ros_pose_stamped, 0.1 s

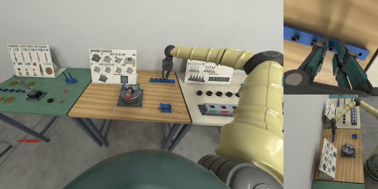R 788 -423 920, 0 -1 -100, -32 -95 1, 21. Base. Head -15 45. Camera 129 -22 1427, 68 -18 -71, -26 -97 0
pose: {position: {x: 0.7884, y: -0.4235, z: 0.9200}, orientation: {x: 0.987, y: -0.162, z: 0.003, w: 0.004}}
gripper: {position: 0.0205}
base: {forward: 0.0000, left: 0.0000, turn_left: 0.000}
head: {pan: -0.261, tilt: 0.785}

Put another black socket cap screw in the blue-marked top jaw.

pose: {position: {x: 0.7889, y: -0.4232, z: 0.9104}, orientation: {x: 0.987, y: -0.162, z: 0.003, w: 0.003}}
gripper: {position: 0.0200}
base: {forward: 0.0001, left: 0.0000, turn_left: 0.000}
head: {pan: -0.259, tilt: 0.784}
